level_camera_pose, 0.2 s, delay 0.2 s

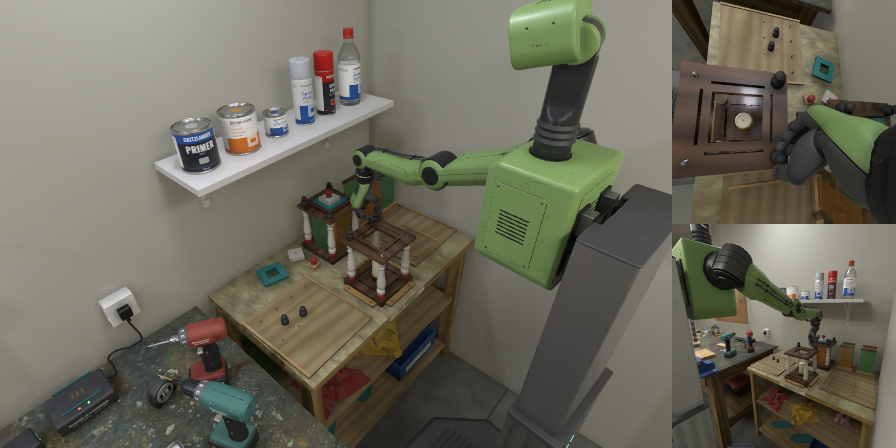R 95 827 1202, 56 82 13, -80 58 -18, 21, tips 14 29 124, 23 63 125, 6 66 125, -10 42 57. Base. Camera 1067, -3 58 81, 100 5 0
R524707550556582513420558482021t500500500i500500500m500500500r500500500 B500500500

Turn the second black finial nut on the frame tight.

R524707551544582463439558554005t504521493i499492498m500490496
